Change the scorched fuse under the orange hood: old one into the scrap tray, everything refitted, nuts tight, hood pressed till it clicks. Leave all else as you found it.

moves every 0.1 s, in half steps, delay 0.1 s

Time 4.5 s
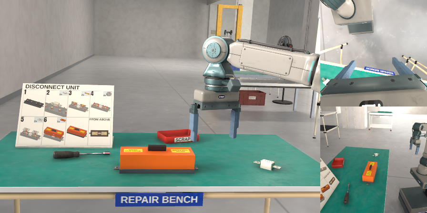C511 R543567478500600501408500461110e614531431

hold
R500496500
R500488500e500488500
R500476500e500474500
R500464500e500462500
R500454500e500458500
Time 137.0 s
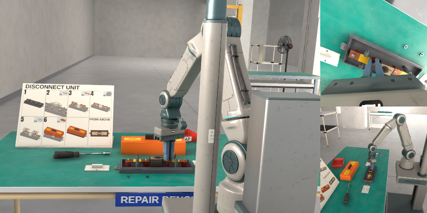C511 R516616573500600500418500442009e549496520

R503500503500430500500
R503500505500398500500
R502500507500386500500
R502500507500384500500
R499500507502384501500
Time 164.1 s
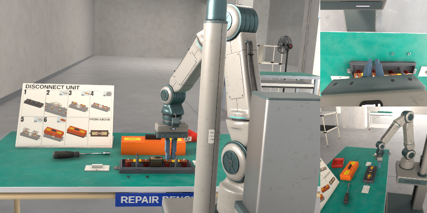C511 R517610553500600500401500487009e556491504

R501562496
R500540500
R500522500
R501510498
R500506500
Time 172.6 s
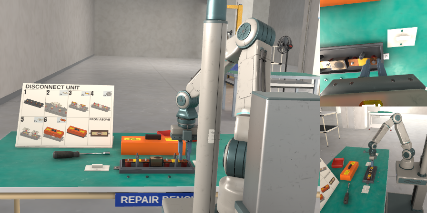C511 R531616576500600500599500510017e577499529

R500500500500510500500
R500500500500548500500
R500500500500590500500
R502500501500612500500
R502500501498616499500
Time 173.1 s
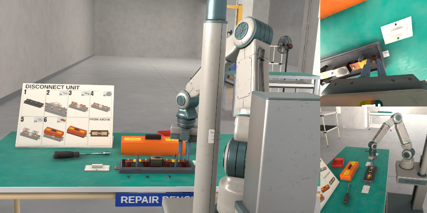C511 R531616576500600501597500477017e574498528

R500500500498616499500
R500500500500616500500
R500500500500616500500
R500498500500616500500
R500500500500616500500
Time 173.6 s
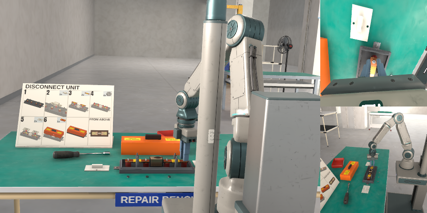C511 R531616576500600501528500404017e567496525

R501500498500618500500
R501500498499618502500
R500500500499616502500
R500500500498616499500
R500500500498616499500
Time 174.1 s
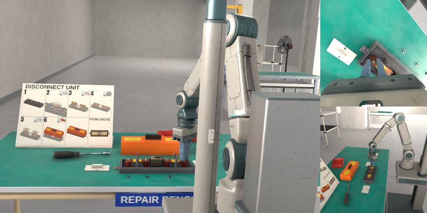C511 R532616576500600500430500428017e561495522

R500500500500616500500
R500500500500616500500
R500500500500618500500
R500500500500618500500
R500500500500616500500
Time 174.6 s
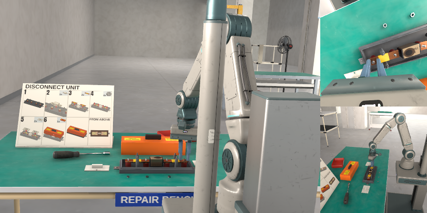C511 R531616576500600500403500525017e557495520

R500500500500616500500
R500500500500616500500
R500500500500616500500
R500500500500616500500e490500497
R500500500500612500500
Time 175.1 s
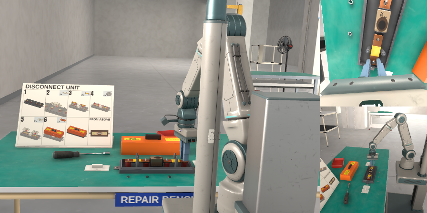C511 R531616576500600500474500597017e552495518

R500498500500588500500
R500498500500560500483
R500500500500530500500
R500500500500510500500
hold
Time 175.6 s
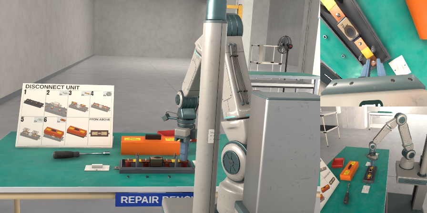C511 R531616576500600500541500591017e550495517

hold
hold
hold
hold
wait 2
R501500498500452500500
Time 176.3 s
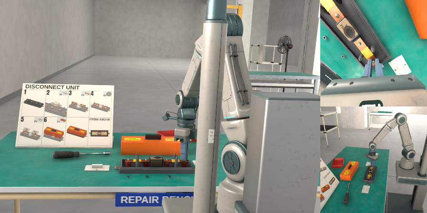C511 R531616576500600500542500591009e550495517

R501500498500404500500
R501500498500382500500
R500500500500380500500
R500500500500378500500
R500500500500378500500
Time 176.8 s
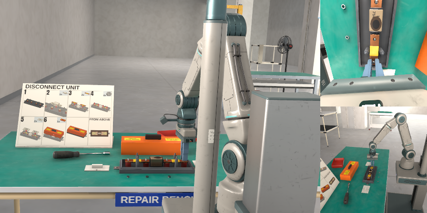C511 R531616576500600501467500594009e553495518

R502500501500380500500
R502500501500380500500
R500500503500380500500
R499500502500380500500
R499500502500380500500
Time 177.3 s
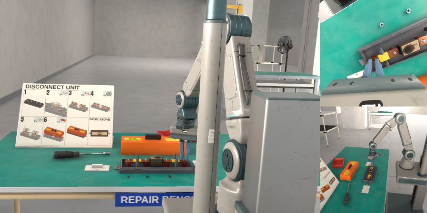C511 R532616576500600500401500514009e557495520

R499500502502378501500
R499500502502378501500
R497500503502380501500
R497500503500380500500
R497500503500380500500
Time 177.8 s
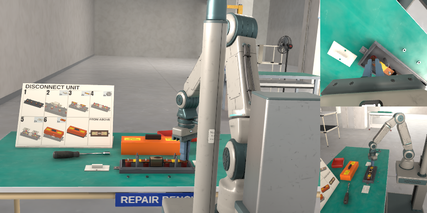C511 R532616576500600500442500419009e562495522

R497500500502380501500
R497500500502378501500
R497500500502378501500
R497500500500380500500
R497500500499380502500
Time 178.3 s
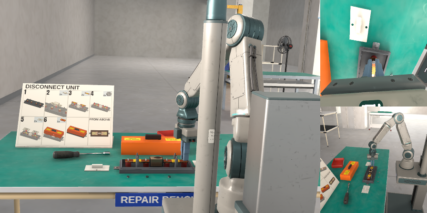C511 R532616576501600501545500411009e568496524

R497500500499380502500e537510518
R498500499502380501500
R498498499502386501500
R498498499500428500500
R498498499499472502500
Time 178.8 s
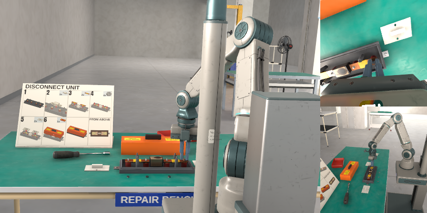C511 R532616576500600501600500497009e576498528

hold
hold
R498500499500500500510
R498500499500500500508
hold
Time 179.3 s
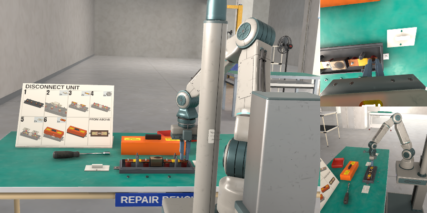C511 R532616576500600501600500510010e577499529

hold
R502500501500508500500
R500500500500548500500
R500500500500590500500
R500500500498612499500
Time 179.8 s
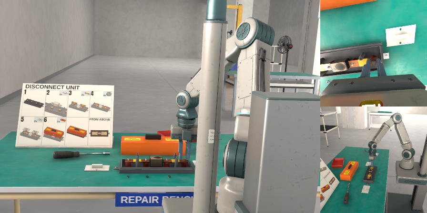C511 R531616576500600500600500496017e576498529

R500500500498616499500
R502500501500616500500
R501500498500616500500
R500498500500616500500
R500500500500618500500
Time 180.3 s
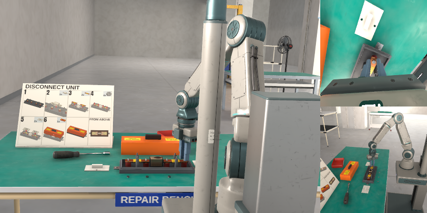C511 R532616576500600500548500412017e568496525

R500500500500618500500
R500500500498616499500
R500500500497616500500
R500500500500616500500
R501500498500616500500
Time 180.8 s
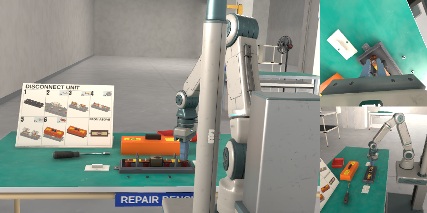C511 R531616576500600500447500415017e562495522

R500500500500616500500
R500500500500618500500
R500500500500618500500
R500500500500616500500
R500500500500616500500
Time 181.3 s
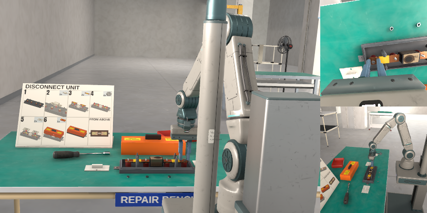C511 R531616576500600500400500505017e557495520

R500498500500616500500
R500498500500616500500
R500500500500616500500
R500502500500618500500
R500500500500618500500
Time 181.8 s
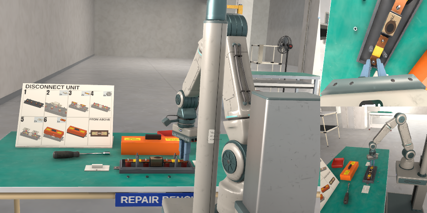C511 R531616576500600500454500589017e553495518

R500500500500612500500
R500500500500588500500e494498498
R501500498500558500483
R503500500500530500500
hold
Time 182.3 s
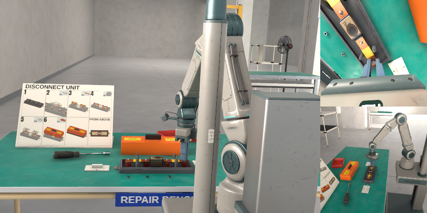C511 R531616576500600500538500593009e550495518

hold
hold
hold
R500500500500452500500
R500500500500404500500
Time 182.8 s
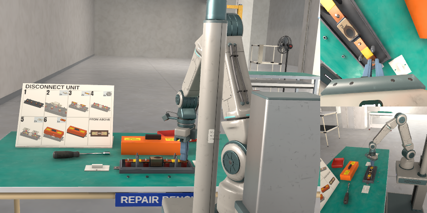C511 R531616576500600500542500591009e550495517

R500500500500380500500
R500500500500380500500
R500500500500380500500
R502500501500380500500
R502500501500378500500
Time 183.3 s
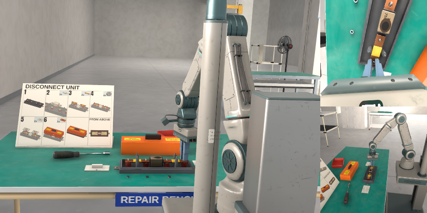C511 R531616576500600500447500585009e554495519

R500500503500378500500
R500500503500380500500
R500500503502380501500
R499500502502380501500
R499500502502378501500
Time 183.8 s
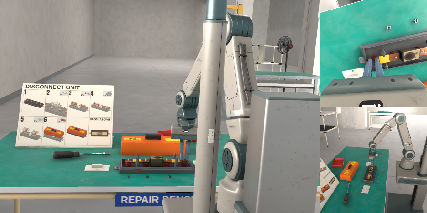C511 R532616576500600500400500492009e558495521

R499500502500378500500
R497500503500380500500
R497498503502380501500
R497498503502380501500
R497498503502380501500
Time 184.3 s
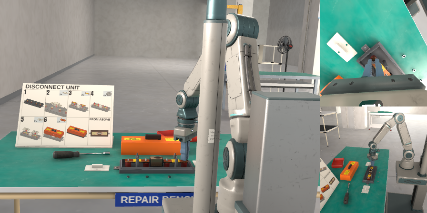C511 R532616576500600500461500408009e563495523

R499498502502378501500
R497498500502378501500
R497498500502380501500
R497498500500380500500
R497498500500380500500
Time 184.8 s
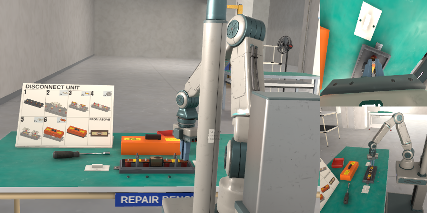C511 R532616576500600500563500423009e569496525

R497498500500380503500
R497498500500388503500
R500498500502428501500
R500498500500472500500
R500498500500494500500
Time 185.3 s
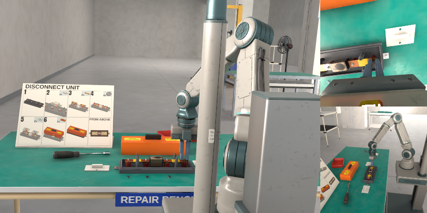C511 R532616576500600500600500507009e576498529

hold
hold
R500498500500502500510
R500498500500502500508
hold
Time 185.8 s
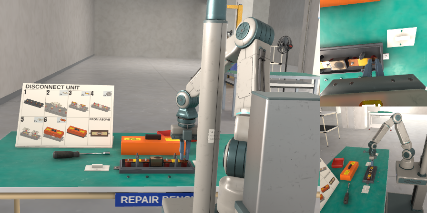C511 R532616576500600500600500510009e576498529

hold
R500500500500506500500
R500500500500546500500
R498500499500590500500
R498500499500612500500
